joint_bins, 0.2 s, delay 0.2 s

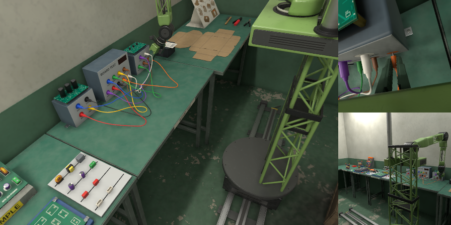R joints 10 75 110 -27 -35 19, 856 -72 47, 49 18 -86, 0 -98 -21, 12. Torso joints 979. Base. Camera 38 1092 790, 39 -65 -65, -88 -47 -5

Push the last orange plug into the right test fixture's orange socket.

128 128 127 128 129 129 0 128 128 128 128
